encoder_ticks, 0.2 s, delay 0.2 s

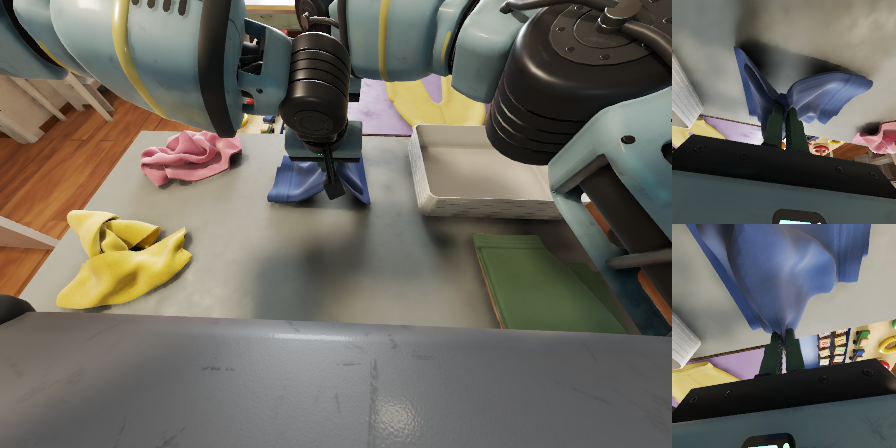R joints 133 -8 -110 42 -74 78 -132, 662 28 102, 17 -1 -99, 0 100 -1, 6. L joints 143 17 -109 108 81 -71 93, 525 29 104, 41 -1 -91, 1 100 -1, 6. Torso joints 340. Base. Camera 203 2 424, 51 2 -86, 4 -100 0
3560,1955,801,2525,1201,2937,547,6,3670,2244,806,3273,2964,1239,3100,6,340,0,0,2048

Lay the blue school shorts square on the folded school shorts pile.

3567,1954,805,2521,1204,2946,544,5,3676,2246,815,3271,2975,1231,3093,6,340,0,0,2048
